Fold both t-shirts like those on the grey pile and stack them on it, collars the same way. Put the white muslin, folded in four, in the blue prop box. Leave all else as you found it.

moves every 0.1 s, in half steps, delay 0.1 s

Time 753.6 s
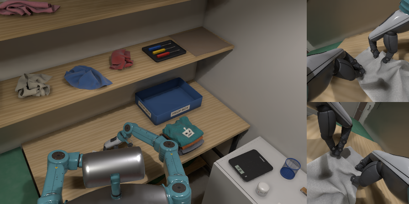C540 R449821504492597479400491497005t515533624i521554626m504553626e528765470 L446815482501596529593509465000t514456624i524455624m503449625e401759445

Rt500505500m500495500 L498498500
Rt500507500i500496499 L498498500
Rt501515495i499491497m501495497
Rt503529488i498482492m501489494
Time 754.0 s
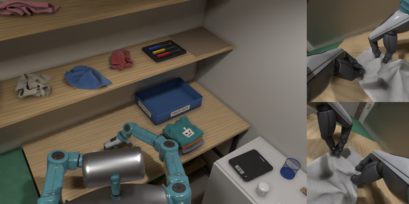C540 R449820504493598479400492498000t515535626i521550626m504549627e528764471 L446815482501596529593509465000t514456624i524455624m503449625e401758445

Rt504539480i496474486m502485491
hold
Ri497476487
hold
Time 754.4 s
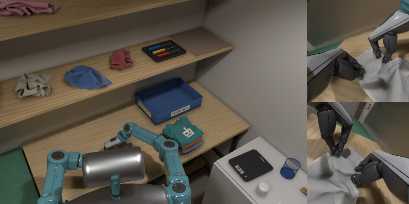C540 R449820504493598479400492498000t516536625i522549625m503548626e528764471 L446815482501596529593509465000t514456624i524455624m503449625e401758445

hold
R500494500 L502494500
R500490500 L502490502
R500488500 L500488502
R500486500500500502500 L498486500498500502500
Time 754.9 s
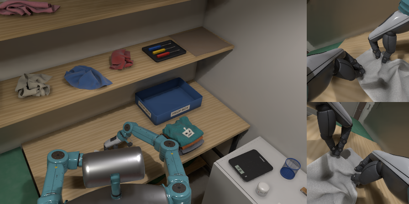C540 R449819504493598479400492498000t516536625i522549625m503547626e528764471 L446814482501596529593509465000t514456624i524455624m503449625e401758445

R500484500 L500484500
R502484500 L502482500
R502484500498498500500 L500482500
R500484500 L500482500
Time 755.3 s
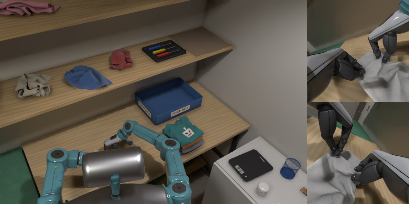C540 R450816505492597479400491498000t516536625i522549625m503547626e530763471 L446810482501596528593510465000t514456624i524455624m503449625e401756445

R498482500 L500484500e500482502
R500482500 L500482500e502478502
R502484500 L500482500e502480502
R500484500498500502500 L500484500e502484502
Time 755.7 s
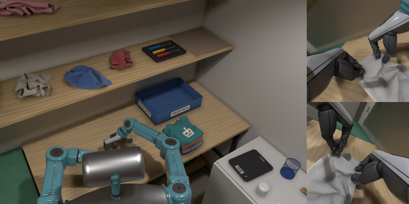C540 R450812505492597479400492497000t516536625i522549625m503547626e529761471 L446806482501596528593510465000t514456624i524455624m503449625e401753446

R500484500 L500484500e502484502
R500486502 L502484500e502486500
R500488500 L500486500e502486500
R500488500 L500490500
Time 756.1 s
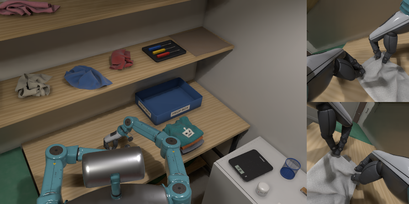C540 R450809505492597478400491497000t516536625i522549625m503547626e530760472 L447803482501596528593510465000t514456624i524455624m503449625e401750446

R500494500 L500496500
hold
L500498500
hold
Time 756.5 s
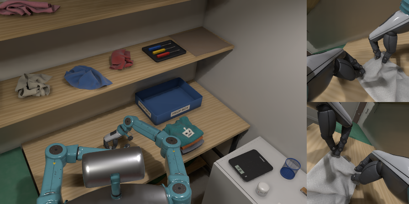C540 R450808505492597478400491497000t516536625i522549625m503547626e530759472 L447802482501596528593510465000t514456624i524455624m503449625e401748446

hold
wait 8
R500494500 L500494500
R500486500 L500488500
R500482500 L500482500e500480500
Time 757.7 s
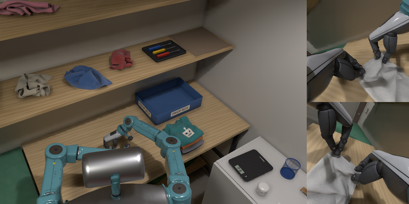C540 R450808505492597477400491497000t516536625i522549625m503547626e530759472 L447801482501596528593510465000t514456624i524455624m503449625e401748446

R500482500 L500480500e502476500
R500480500 L500480500e502478500
R502478500498500500500 L500480500498500500500e500482500
R502478500 L500478500e498480500
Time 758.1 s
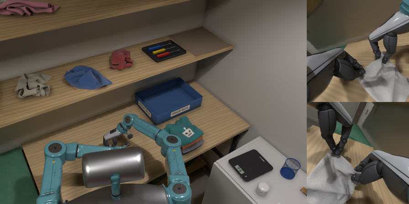C540 R450804505492597478400491497000t516536625i522549625m503547626e531757472 L446797482501596528593510465000t514456624i524455624m503449625e401744446

R500478500 L500476500e502478498
R500476500 L500476500e500480498
R500474500 L498476500e500480498
R500476500500502500500 L498476500e498476498
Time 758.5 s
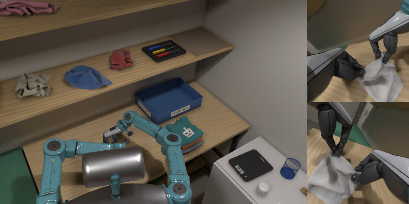C540 R450798505492597477400491497000t516536625i522549625m503547626e531754473 L447793482501596528593509465000t514456624i524455624m503449625e401739446

R500472500500504500500 L498474502498502500500e499468496
R502470500500504500500 L498470502500506500500e497458493
R502470498500506500500 L498468500500506502500e496452491
R502470498500506500500 L498470500500506500500e494460490
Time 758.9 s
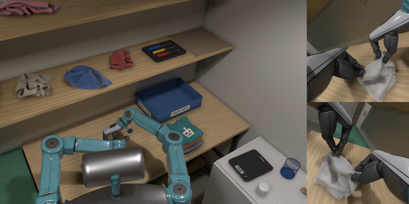C540 R450793505492597477400491499000t516536625i522549625m503547626e532751473 L446787483501596527592509463000t514456624i524455624m503449625e400733445

R504470499500506500500 L498472502500506500500e492466490
R504478499498508500500 L496476501500508500500e492470490
R504482499500510500500 L496480499500510500500e492468490
R506486499500514500500 L498484500500514500500e488472487
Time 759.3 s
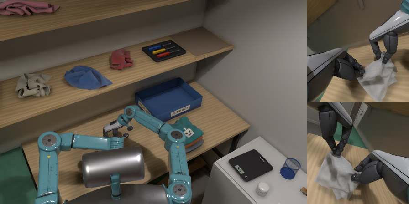C540 R451787504491597477400491504000t516536625i522549625m503547626e535748473 L446781483503596527590509458000t514456624i524455624m503449625e399725443

R509488498500516500500 L498488500500518500500e486476487
R509488496500518500500 L496488499500518500500e482482488
R511492494500518500500 L496492501498518500500e478490489
R511488496500520500500 L497490503500518500500
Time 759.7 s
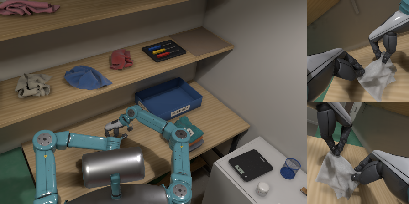C540 R452784504488597479402492516000t516536625i522549625m503547626e541746473 L445778482505596527585510448000t514456624i524455624m503449626e395720440

R514492493500520500500 L498492500500518500500
R514492491500518500500 L496492499500518500500
R514494493500518500500e528480494 L496492499500520500500
R512496492500518500500 L498494502500520500500
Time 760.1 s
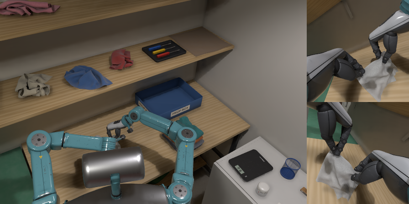C540 R455782502485597481405491530000t516536625i522549625m503547626e548743472 L445776483509596526577509437000t514456624i524455624m503449626e391718438

R512494490500518500500 L498496500500518500500
R510496492498518500500 L496496501500516500500
R510496494500518500500 L496496501500518500500
R508496491500518500500 L496496501500518500500
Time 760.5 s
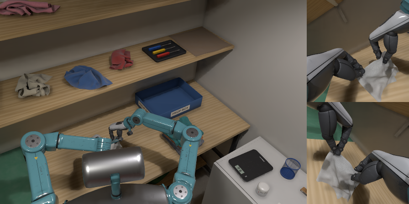C540 R457781501483597483410492542000t516537625i522549625m503547626e553739470 L444775483512596524568509427000t514456624i524455624m503449626e386718436

R508498491500516500500 L498498500500518500500
R508498493500516500500 L498498502500518500500
R508498493500516500500 L497498503500516498500e473512490
R506496493500516500500e514482493 L498498502500516498500
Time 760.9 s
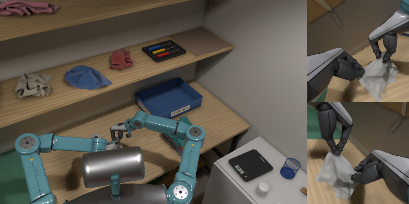C540 R459781499481597485416492553000t516537625i522549625m503547625e557736469 L444775483515596522557510419000t514456624i524455624m503449626e381719433

R506498491500516500500e512478492 L498498502500516500500
R506496491500516500500 L498498502500516500500
R506500491500516500500 L497500503500514500500
R506500493500514500500 L497498503500514500500
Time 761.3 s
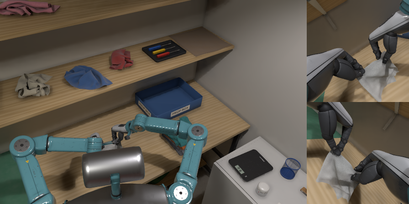C540 R460780498479597488423491563000t516537625i522549625m503547625e559733468 L443774483518596520547510412000t514456623i524455624m503449626e376720431

R506498493500514500500 L497498503500514500500
R506498493500514500500 L498498502500514500500
R504498493500514500500 L498500502500514500500
R503500495500512500500 L498500502500512500500
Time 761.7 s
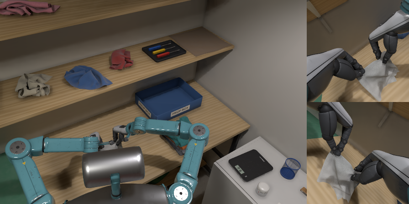C540 R461780496478597490430491571000t516537625i522549625m503547625e560731467 L443774484520596518538509408000t514455623i524455624m503449626e373722429

R503500495500512500500 L497500503500512500500
R503500495500510500500 L497498503500512500500
R503500495500508500500 L498500502500510500500
R503500497500506500500
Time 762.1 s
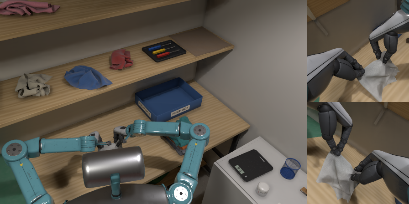C540 R462780495477597492437491577000t516537625i522549625m503547625e561730467 L442774484522596516529509405000t514455623i524455624m503448626e370723428

L500500500
hold
hold
hold
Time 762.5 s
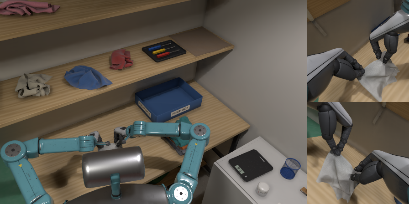C540 R462780494476597493439491579000t516537625i522549625m503547625e561730467 L442774484522596516527509404000t514455623i524455624m503448626e370723427

hold
hold
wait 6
R500498500e498496500 L500498500e500506500
Re500502502 Le498508502
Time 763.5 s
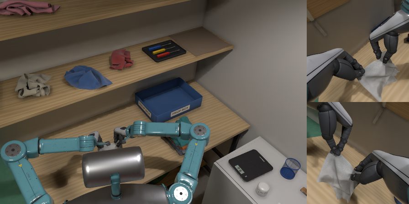C540 R462780495476597493439491579000t516537625i522549625m503547625e561730467 L442774484522596516527509404000t514455623i524455624m503448626e370723427

Re501510504 Le497512503
R500496500e501514504 L500496500e498512502
Re501518506 Le497516503
Re501520506 Le497520503
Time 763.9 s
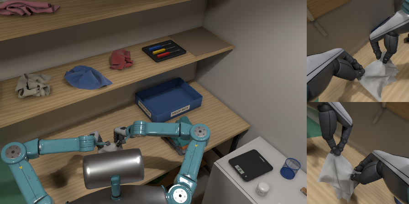C540 R462780494476597493439491579000t516537625i522549625m503547625e561732467 L442774484522596516527509404000t514455623i524455624m503448626e369725428

Re501520506 Le497520503
Re500524508 Le497522505
Re500522508 Le499520506
Re498520508 Le499520506
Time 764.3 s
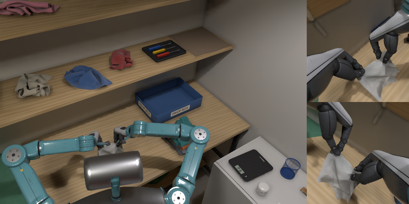C540 R462779495476597493439491579000t516537625i522549625m503547625e561737469 L442773484522596516527509404000t514455623i524455624m503448626e369730429

Re498522508 Le499522506
Re498524508 Le499522506
Re498526510 Le499524506
R500500500e496526509 Le500524508
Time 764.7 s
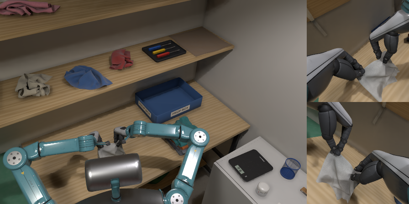C540 R462780495476597493439491579000t516537625i522549625m503547625e561742470 L442774484522596516527509404000t514455623i524455624m503448626e368735430

Re496522507 L500502500e501520506
Le499514504
R500500500
R500502500e497508503 L500500500e499508504
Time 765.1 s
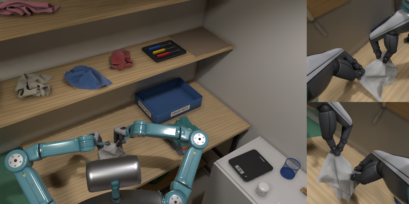C540 R462780495476597493439491579000t516537625i522549625m503547625e561746472 L442774484522596516527509404000t514455623i524455624m503448626e368739431

hold
R500504502
hold
hold
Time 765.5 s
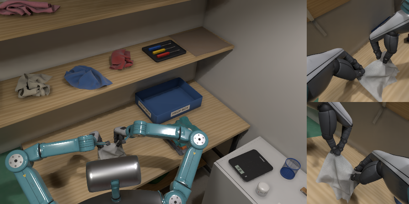C540 R462780495476597493439491579000t516537625i522549625m503547625e561747472 L442774484522596516527509404000t514455623i524455624m503448626e368740432

hold
hold
hold
hold
